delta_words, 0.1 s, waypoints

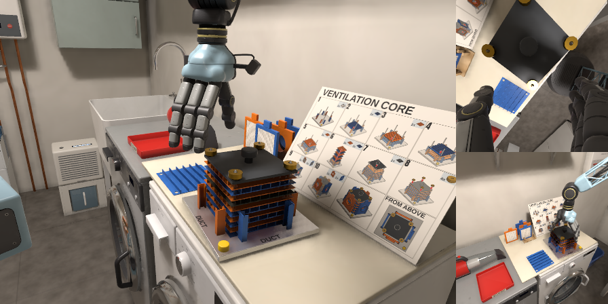R -31 188 630, 0 100 0, -47 0 -88, 152, tips 0 -90 177, 30 92 177, 0 87 179, -30 91 178. Base. Camera 402, 1 36 93, 100 -3 0

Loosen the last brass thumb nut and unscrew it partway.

R right 0 cw 4 close 1t500500499i500495501m500499499r500496500 B500500500
